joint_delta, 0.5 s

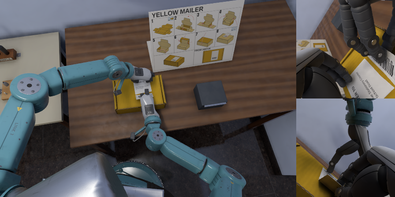R joints 24 29 -65 110 139 54 -103, 475 -57 878, 60 14 -79, 77 18 61, 0, tips 14 40 124, 22 53 126, 4 54 124. L joints 84 8 -109 63 96 -28 -28, 559 -40 871, 19 3 -98, -23 97 -1, 32, tips 15 -23 124, 21 -69 125, 5 -70 125. Torso joints 345. Base. Camera 164 -92 1736, 34 2 -94, 9 -100 1

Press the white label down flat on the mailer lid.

R501500500500502500499518t501489500i499510500m500509501 L493499499493501500492501t500500500i501495501m500501500 B500500500
